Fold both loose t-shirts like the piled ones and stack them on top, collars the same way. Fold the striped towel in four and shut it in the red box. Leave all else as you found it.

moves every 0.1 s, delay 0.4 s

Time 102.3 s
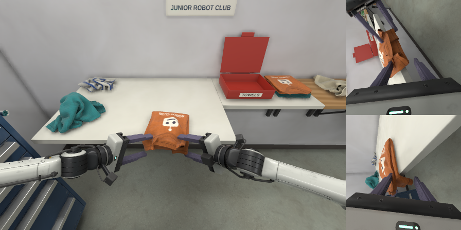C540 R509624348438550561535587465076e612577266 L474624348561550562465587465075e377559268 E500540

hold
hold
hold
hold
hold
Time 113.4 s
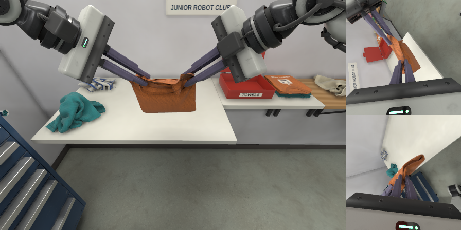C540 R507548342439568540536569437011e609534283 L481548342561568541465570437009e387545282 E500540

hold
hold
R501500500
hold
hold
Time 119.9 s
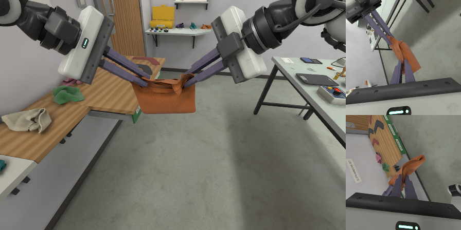C540 R507549342439568540536569437010e609533286 L481549342561568541465569437009e387545285 E500540

B525500500
B515500500
B506500501
B502500504
B502500509
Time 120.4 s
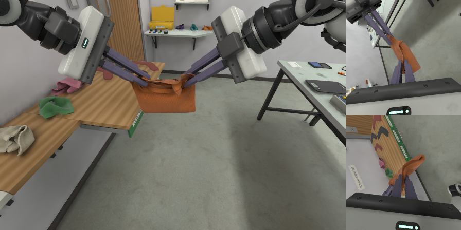C540 R507549342439568540536569437010e609533284 L481549342561568541465569437009e387545283 E500540

B505500517
L499500501 B508500525
B510500532
L499500500 B512500538
B514501545
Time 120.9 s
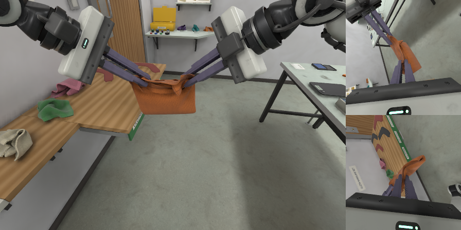C540 R507549342439568540536569437010e609533283 L481549342561568541465570437009e387545282 E500540

R499500500 L499500500 B515501551
B516501556
L499500500 B518501561
L499500500 B520501566
B521501571
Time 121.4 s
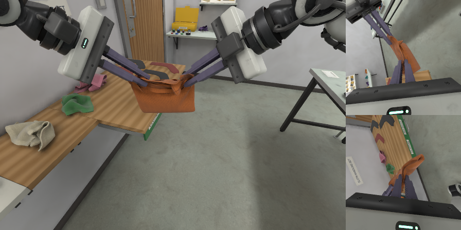C540 R507549342439568540536569437011e609533283 L481549342561568541465570437009e386545282 E500540

B522501574
B522502577
B523502579
R499499500 L499500500500499500500 B524502580
B524502581
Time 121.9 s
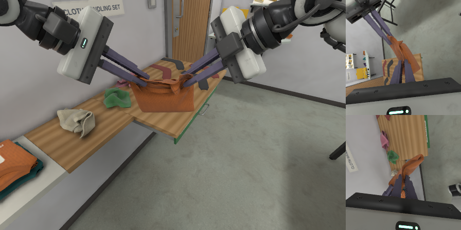C540 R507549342439568540535569437010e609533283 L481549342561568541465569437009e386545282 E500540

R500500500 B524502582
B524502582
B524502580
B523501578
B522501576
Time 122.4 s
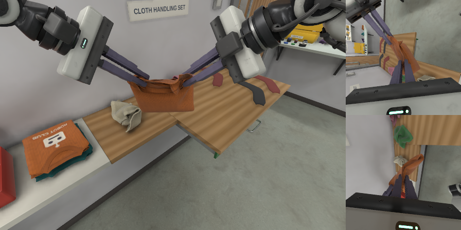C540 R507548342439568540535569437010e607533288 L481549342561568541465570437009e384545280 E500540

B521502573
B520502569
B519501565
B518501561
B516501555
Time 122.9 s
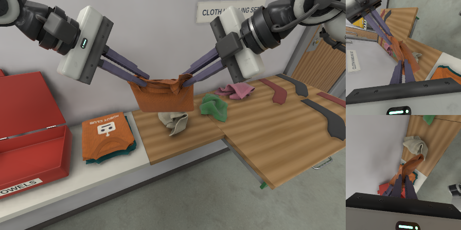C540 R507549342439568540535569437010e609533283 L481549342561568541465570437009e386545282 E500540

R501500500 B514500549
B513500543
B511500537
R501500500 L500500500 B509500530
B507500522
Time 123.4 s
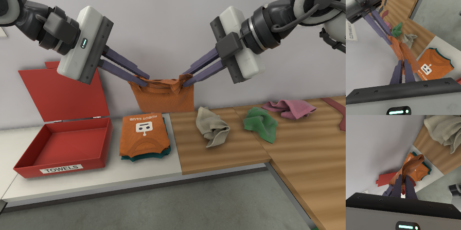C540 R507549342439568540535569437010e608533286 L481549342561568541465570437009e385545281 E500540

L501499500 B504500515
R502499500 L502500500 B502500508
hold
L500500500500500500500
hold
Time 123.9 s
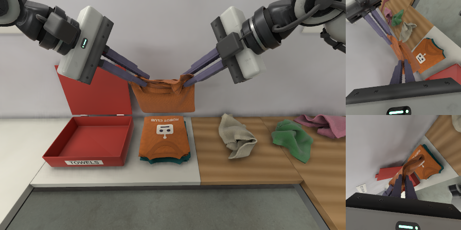C540 R507549342439568540535569437010e609533283 L481549342561568541465570437009e386545282 E500540

hold
R500500500 L500500500
hold
R500501501500500500500 L500501502
R499506510 L498506510
